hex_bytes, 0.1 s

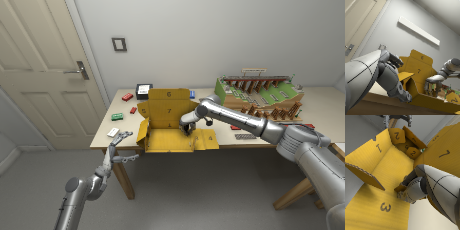R 85 613 547, 7 100 4, -99 7 16, 0, tips 17 41 134, 24 55 134, 6 56 133, -12 54 131. L -183 550 414, 84 13 53, 32 68 -66, 94, tips 10 4 134, 25 -106 136, 6 -106 135, -11 -106 131. Base. Camera 1481, 0 66 75, 100 0 0

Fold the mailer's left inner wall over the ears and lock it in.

800800800800800800FFF8008008008008008008008008008008008008188348A585D7F87D514D7FC80C7FF8008008008007F18008007F2801800800800
